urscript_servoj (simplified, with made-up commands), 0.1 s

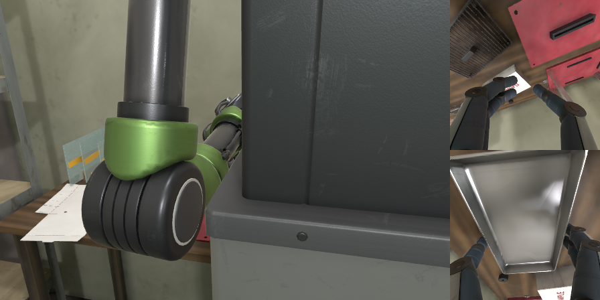R joints -15 22 56 0 -37 -160, 641 -38 23, 0 23 -97, -100 0 0, 121, tips 0 -70 146, 12 68 147, -12 68 147. L joints -6 -24 123 -48 -63 -94, 436 268 154, 46 4 -89, 40 88 24, 26, tips 0 22 146, 12 -21 147, -12 -21 147. Torso joints 695. Base. Camera -321 76 488, 92 23 -33, 24 -97 -2
right: servoj([-0.2634, 0.3914, 0.9858, 0.0010, -0.6477, -2.7969])
right: rq_move(11)
right: set_thumb([0.000, -0.070, 0.146])
right: set_index([0.012, 0.068, 0.147])
right: set_middle([-0.012, 0.068, 0.147])
left: servoj([-0.1067, -0.4198, 2.1520, -0.8296, -1.1062, -1.6437])
left: rq_move(203)
left: set_thumb([0.000, 0.022, 0.146])
left: set_index([0.012, -0.021, 0.147])
left: set_middle([-0.012, -0.021, 0.147])
set_torso([0.695])
set_base([0.000, 0.000, 0.0000])

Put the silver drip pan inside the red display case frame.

right: servoj([-0.2631, 0.3924, 0.9807, 0.0014, -0.6440, -2.7973])
right: rq_move(44)
right: set_thumb([0.000, -0.059, 0.148])
right: set_index([0.012, 0.060, 0.149])
right: set_middle([-0.012, 0.061, 0.149])
